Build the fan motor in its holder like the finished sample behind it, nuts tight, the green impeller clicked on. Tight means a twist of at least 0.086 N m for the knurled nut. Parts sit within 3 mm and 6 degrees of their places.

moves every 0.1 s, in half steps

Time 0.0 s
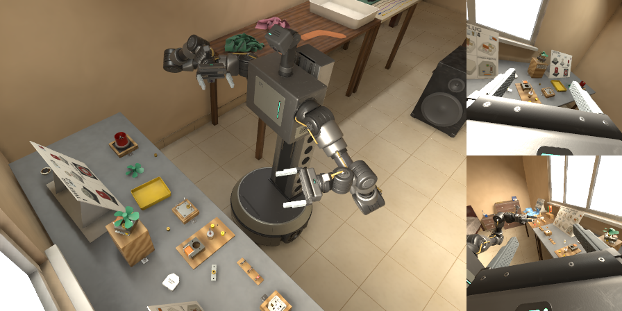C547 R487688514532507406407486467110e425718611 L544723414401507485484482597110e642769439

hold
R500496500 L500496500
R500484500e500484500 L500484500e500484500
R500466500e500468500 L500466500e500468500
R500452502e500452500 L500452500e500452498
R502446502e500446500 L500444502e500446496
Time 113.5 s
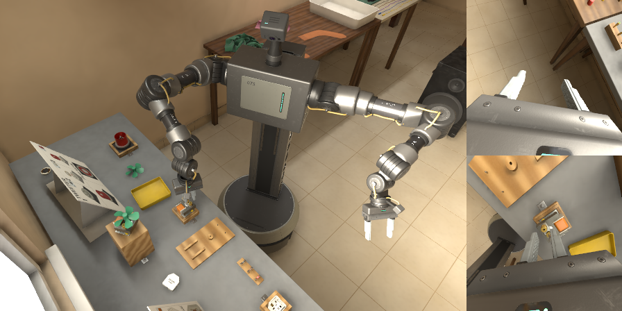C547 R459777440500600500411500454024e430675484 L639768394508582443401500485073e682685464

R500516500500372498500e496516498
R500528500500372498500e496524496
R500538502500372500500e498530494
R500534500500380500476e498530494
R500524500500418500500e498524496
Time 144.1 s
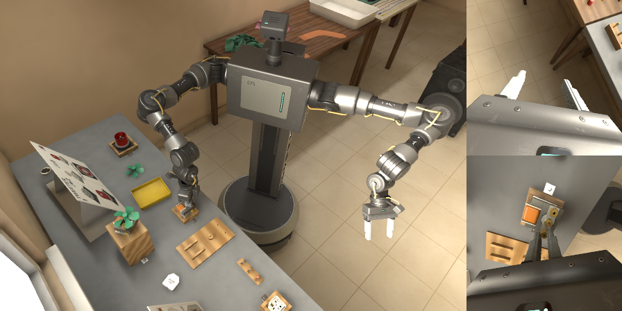C547 R459784440500600500533500594013e425691484 L639768395508582443401500485073e682685464

R498502502500622500500
R498502502500614500500e500500500
R498502502500576500500
R500502500
R500502500500508500500
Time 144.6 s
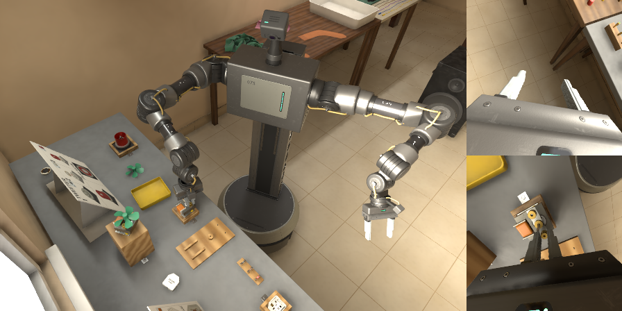C547 R459784440500600500588500547014e425691484 L639768395508582443401500485073e682685464

hold
hold
R500502500500532500500
R500502500500566500500e504496498
R500502500500584500500
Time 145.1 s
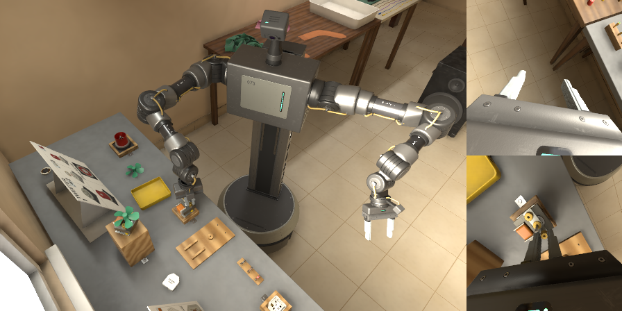C547 R459785440500600500596500527014e425692484 L639768394508582443401500486073e682685464

R500502500500580500500
R500500500500552500500e500506500
hold
R498500500500506500500
hold
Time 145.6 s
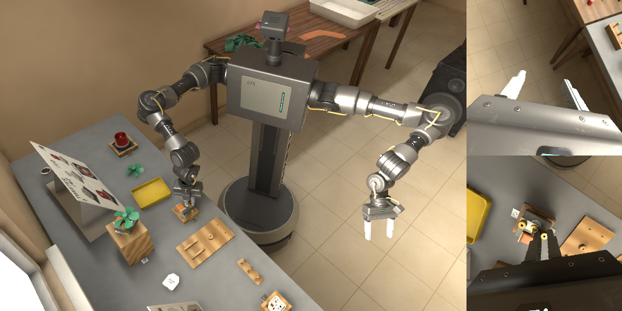C547 R459785440500600500600500490013e425692484 L639768394508582443401500485073e682685464

hold
R498500500500502500511
hold
hold
hold
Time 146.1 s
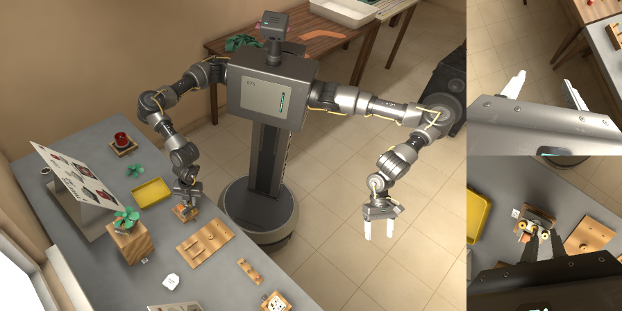C547 R458785440500600500599500489024e425692484 L639768394508582443401500485073e682685464

hold
hold
R498476502500496500500
R490452508498488502516e488458514
R463446529494464506500e465444535
R437456552490440512500e444446556
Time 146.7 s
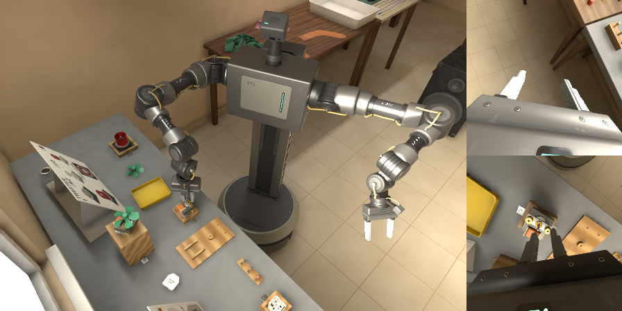C547 R457779441499600499600501495025e422686487 L639768394508582443401500485073e682685464

R418470568490424516500e432458572
R412478570491418518500e434464578
R412486570493418522500
R414488570495418524500
R416494570497420526500
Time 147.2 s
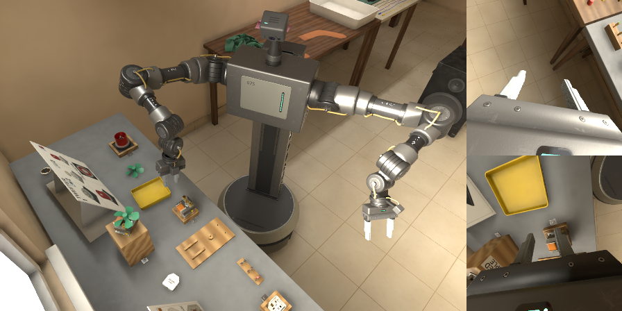C547 R435772458487598485576519562040e405678507 L639768394508582443401500486073e682685464

R414498570499420528500
R414504568499422530500e447506599
R414512570501422532500e453514601
R414518570505422536500e453534609
R416524570507422538500e455556623
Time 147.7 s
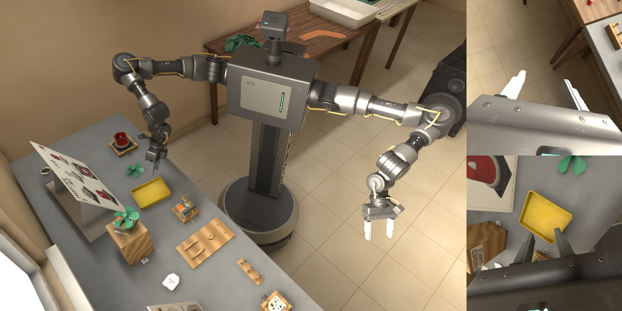C547 R413774475476593473514531594040e392681532 L639768394508582443401500486073e682685464

R414530570507424538500
R414534570509426540500e474572649
R416536570511428540500
R422536566511432540500
R428538558511438540500
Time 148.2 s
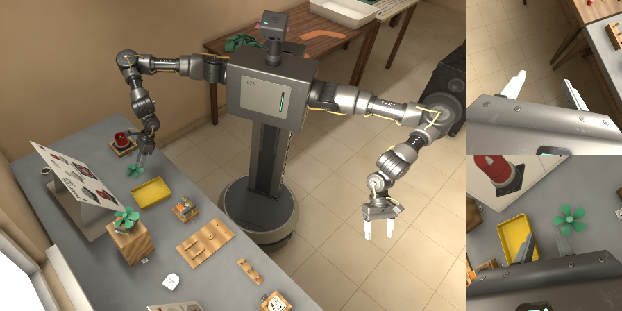C547 R392782492467586462447517583040e386697567 L639768395508582443401500486073e682685464

R437540552511448536500
R455536535507464526500
R475530519504480514500
R492520504500490506500
R498510500
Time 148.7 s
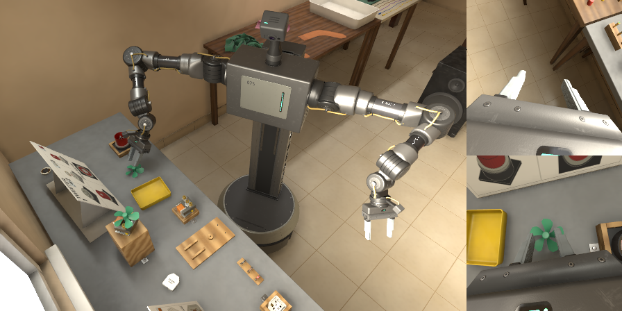C547 R382790500462581456425500566040e388701583 L639768395508582443401500485073e682685464

R500504500
hold
hold
hold
R496516494
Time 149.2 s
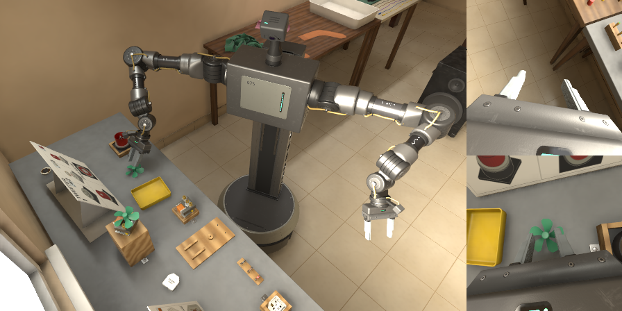C547 R382791500462581456424500566040e388702583 L639768394508582443401500485073e682685464

R492532490
R492540490
R494536494
R498522498
R500508500
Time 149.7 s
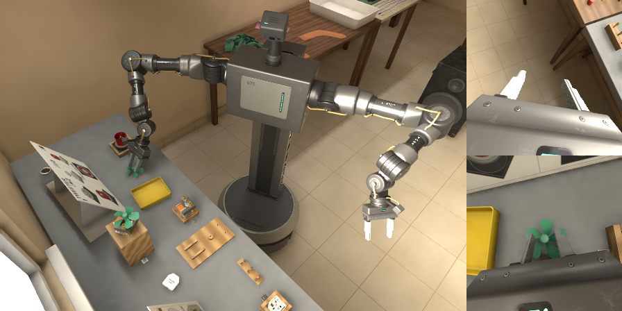C547 R381799498462581456424500566040e387703578 L639768394508582443401500485073e682685464

hold
R500500500500500500460
R500500500
hold
hold
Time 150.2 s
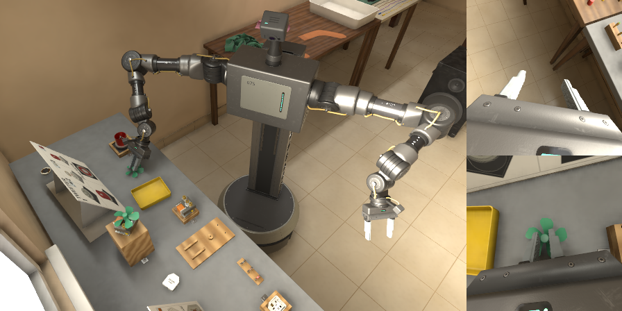C547 R381799498462581456424500565017e387703578 L639768394508582443401500485073e682685464

hold
hold
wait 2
R500474498
R506448494
R529428479500494500500
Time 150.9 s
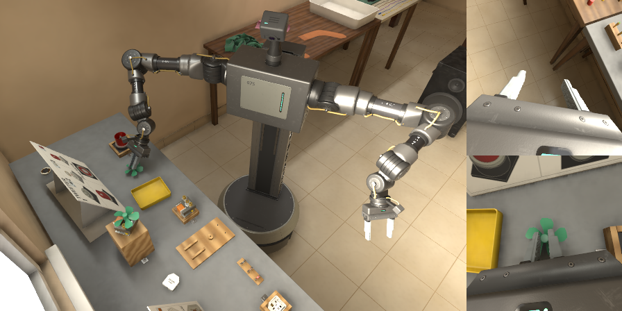C547 R381794498462581456424500565016e388702580 L639768394508582443401500485073e682685464

R555428460500488500500
R576442440500482500500
R588460428502478500500
R596472423502476500500
R598476421500474500500
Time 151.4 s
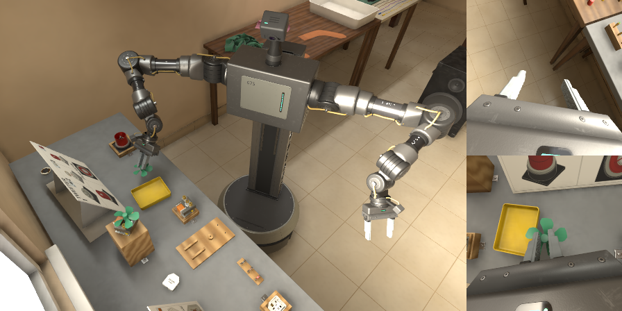C547 R399781484469581451415500553016e386699565 L639768394508582443401500485073e682685464

R598476425500476500500e503478378
R598476425500476500500e512472372
R598474427500476500500e520470374
R598476425500476500500e529474379
R598474425500476500500e537474385
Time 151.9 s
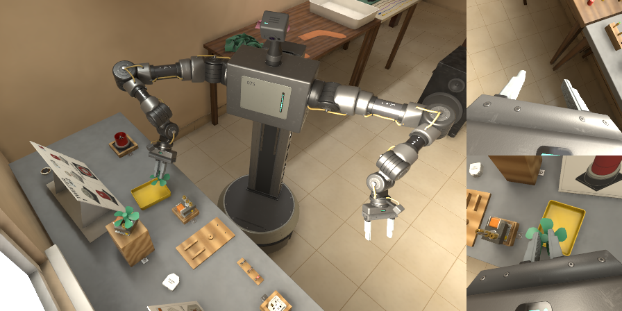C547 R421776467479581446407500536016e389693535 L639768394508582443401500485073e682685464

R598474425500476498500e541474387
R596474427500476498500e547472395
R594478429500476500500e551478403
R588484434500478500500
R576492444500482500500
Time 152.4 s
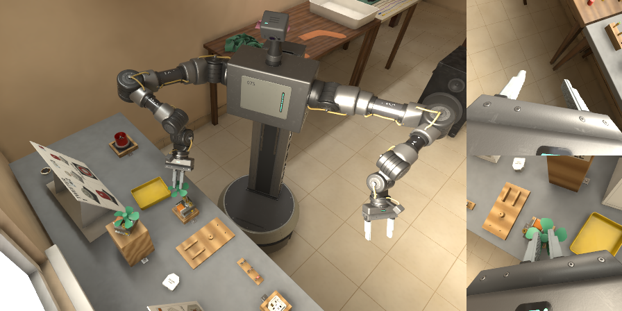C547 R448770447491581442401500515016e401687509 L639768394508582443401500485073e682685464

R551506463500486500500
R527514481
R508514494
hold
R500502500
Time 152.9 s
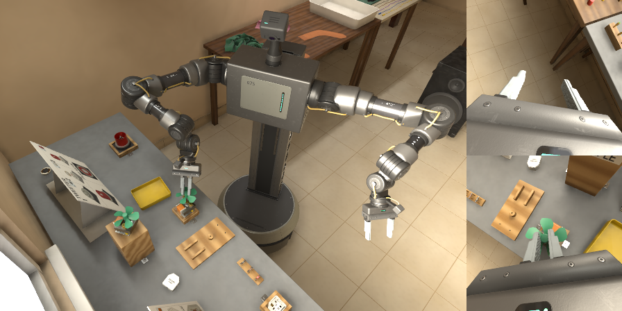C547 R455772442495581442400500509016e406689503 L639768394508582443401500485073e682685464

hold
hold
hold
hold
R498504500
R500508498
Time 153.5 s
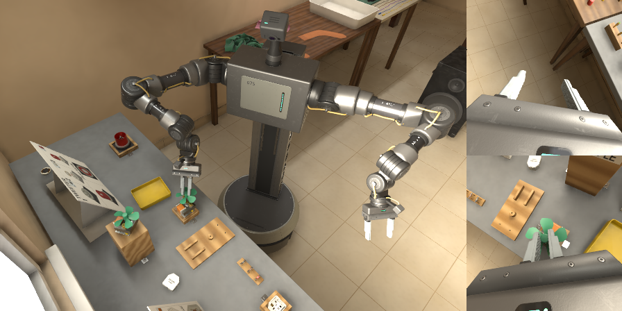C547 R455772442495581442400500509016e405690503 L639768394508582443401500485073e682685464

R500512498
R500514500
R498510502
hold
R500500500
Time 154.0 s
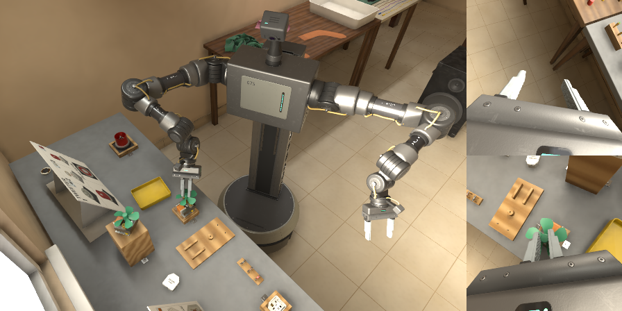C547 R455775442495581442400500509016e405692503 L639768394508582443401500485073e682685464

hold
hold
hold
R500506500
R500512500
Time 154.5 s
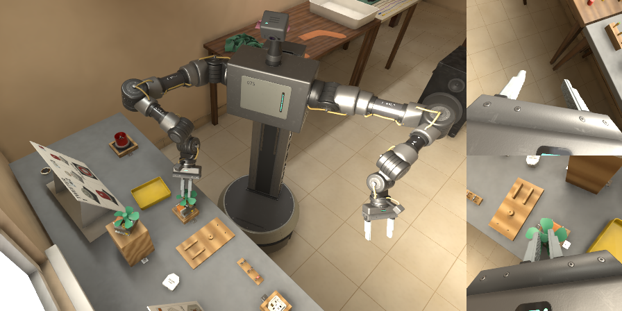C547 R455775442495581442400500509016e405692503 L639768394508582443401500485073e682685464

R500518498
R498518496
R498520496
R498526494
R498528494502500498500
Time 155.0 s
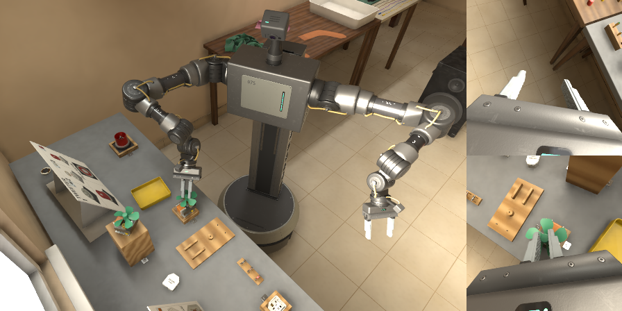C547 R455776442494580441400500509017e405695503 L639768395508582443401500486073e682685464

R498528494
R498518496
R498510500
R498502502
R500494502
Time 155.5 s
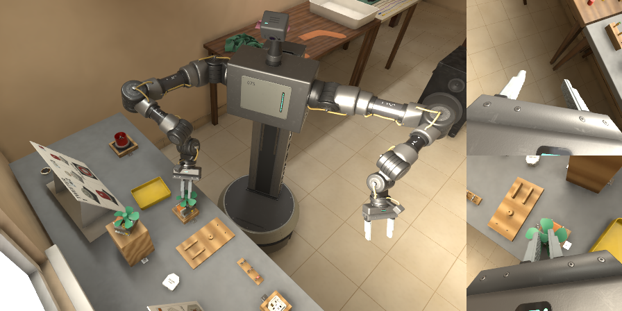C547 R455777442495581441400500509017e405695504 L639768394508582443401500485073e682685464

R500490502
hold
R502492502
hold
hold
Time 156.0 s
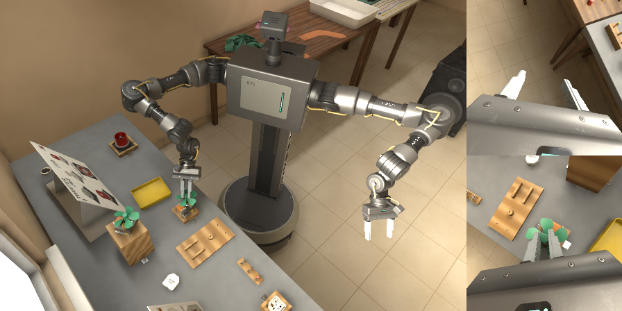C547 R455776442495581442400500509017e405694504 L639768394508582443401500485073e682685464

hold
hold
R500498502
R500504502500500500520
hold
hold
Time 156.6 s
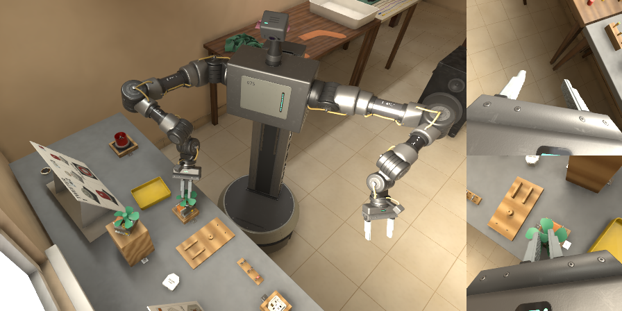C547 R455776442495581442400500509019e405694504 L639768394508582443401500486073e682685464

hold
R500502502
hold
R500498502
R500480502e502478498
R502456504e504456500
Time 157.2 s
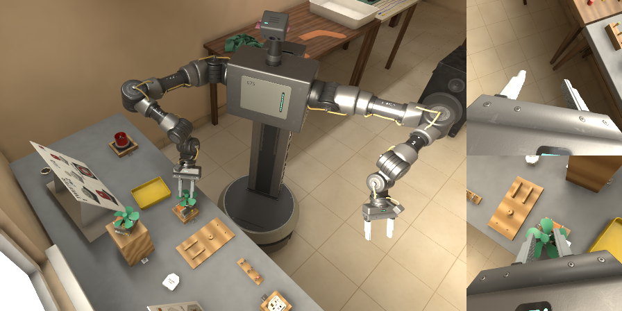C547 R455775442495581442400500509037e405693504 L639768394508582443401500485073e682685464

R504430514e506436502
R507416528e504428510
R509408538e506416516
R509412544e507416520
R509422542e509424520
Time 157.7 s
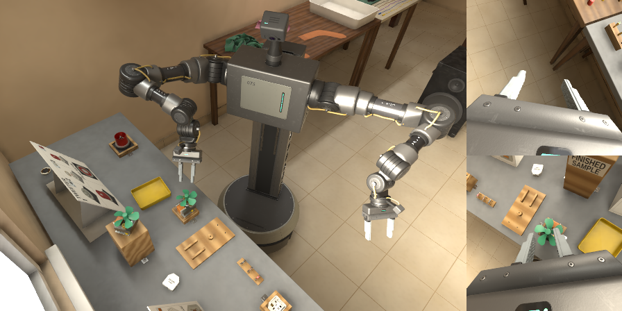C547 R456755449495581442400500509037e406675507 L639768394508582443401500485073e682685464

R507440534e507440518
R505464522
R502482510
R500494504
hold
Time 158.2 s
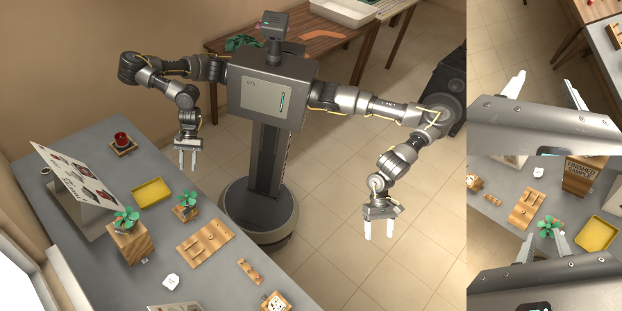C547 R457747454495581442400500509037e407666509 L639768394508582443401500485073e682685464

hold
hold
hold
hold
hold
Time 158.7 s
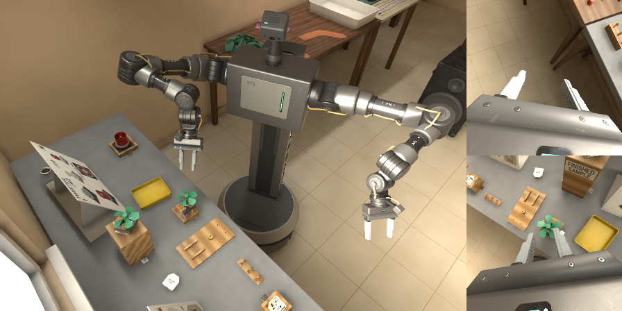C547 R457746454495581442400500509037e407666510 L639768394508582443401500485073e682685464

hold
hold
hold
hold
hold
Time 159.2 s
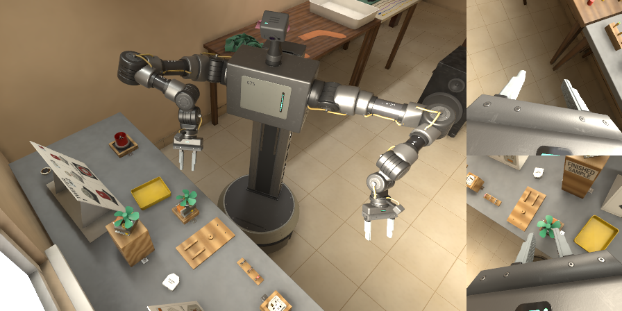C547 R457746454495581442400500509037e407666510 L639768394508582443401500485073e682685464

done
